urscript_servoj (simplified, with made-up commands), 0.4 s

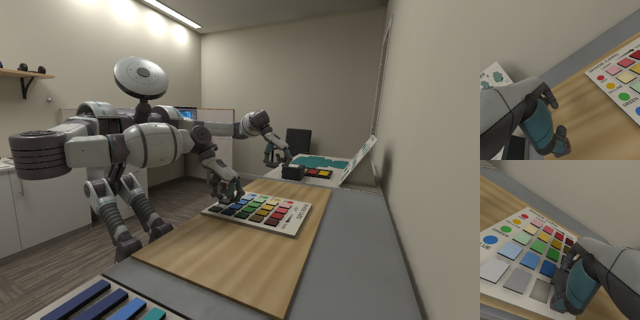R joints 120 42 -85 117 -129 82 -105, 743 -67 50, 0 0 -100, 100 2 0, 19, tips 25 30 133, 26 84 136, 9 56 79. L joints 116 63 -71 113 60 -81 56, 767 314 122, -1 0 -100, -99 -13 1, 27, tips 24 -25 133, 25 -91 135, 9 -54 93. Torso joints 283. Base. Camera 1230 -721 368, -54 82 -19, 83 55 3
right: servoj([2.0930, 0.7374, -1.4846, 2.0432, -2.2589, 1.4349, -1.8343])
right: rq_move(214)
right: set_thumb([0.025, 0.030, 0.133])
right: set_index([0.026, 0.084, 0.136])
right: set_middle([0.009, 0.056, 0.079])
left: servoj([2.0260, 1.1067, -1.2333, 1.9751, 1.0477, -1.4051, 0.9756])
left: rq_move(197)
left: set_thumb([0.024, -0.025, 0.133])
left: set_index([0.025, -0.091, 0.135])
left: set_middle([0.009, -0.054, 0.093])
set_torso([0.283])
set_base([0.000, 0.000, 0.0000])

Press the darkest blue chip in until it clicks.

right: servoj([2.0757, 0.7258, -1.4949, 2.0991, -2.2657, 1.4135, -1.8547])
right: rq_move(246)
right: set_thumb([0.024, 0.035, 0.132])
right: set_index([0.027, 0.078, 0.134])
right: set_middle([0.009, 0.055, 0.079])
left: servoj([2.0215, 1.1624, -1.2134, 1.9460, 1.0756, -1.3702, 0.8994])
left: rq_move(196)
left: set_thumb([0.024, -0.026, 0.133])
left: set_index([0.024, -0.091, 0.135])
left: set_middle([0.009, -0.054, 0.092])
set_base([0.000, 0.000, -0.0001])
